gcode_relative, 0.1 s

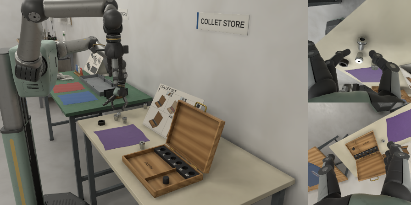R 481 -468 487, 0 0 -100, 0 100 0, 126, tips 0 -75 145, 23 74 147, 0 74 147, -23 74 147. L 486 282 68, -16 -20 -97, 96 -27 -10, 47, tips 0 33 145, 23 -102 129, 0 -31 146, -23 -102 129. Base. Camera 485 -1627 788, 13 93 -34, 99 -14 -1

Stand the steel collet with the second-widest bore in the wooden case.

T2 G91 G1 X0.6 Y1.7 Z-0.7 A-5.8 B1.6 C0.6 S46.5
